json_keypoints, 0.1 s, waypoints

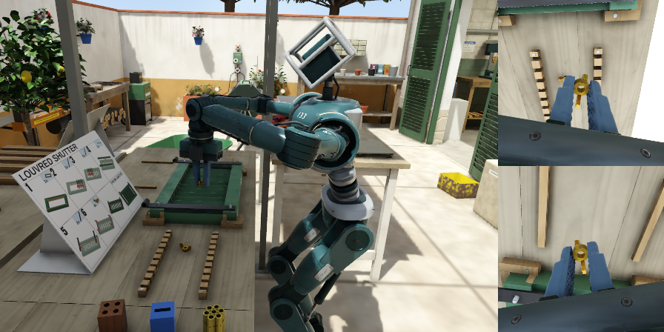R 503 -318 90, 0 0 -100, -92 -40 0, 17. L 426 343 183, -1 0 -100, -97 26 1, 17. Base. Camera 273 1274 569, 2 -94 -34, -100 -3 3
{"right": {"points": [503.1, -317.5, 210.1, 519.5, -310.4, 90.0, 486.0, -325.0, 90.2]}, "left": {"points": [426.9, 343.2, 303.0, 408.6, 348.2, 183.1, 443.9, 338.8, 182.9]}, "base": [0.0, 0.0, 0.000]}

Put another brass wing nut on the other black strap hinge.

{"right": {"points": [542.7, -241.5, 215.5, 550.3, -234.9, 95.5, 535.1, -247.8, 95.5]}, "left": {"points": [451.1, 324.7, 299.8, 441.3, 322.9, 179.8, 460.8, 327.5, 179.8]}, "base": [0.0, -0.1, 0.000]}
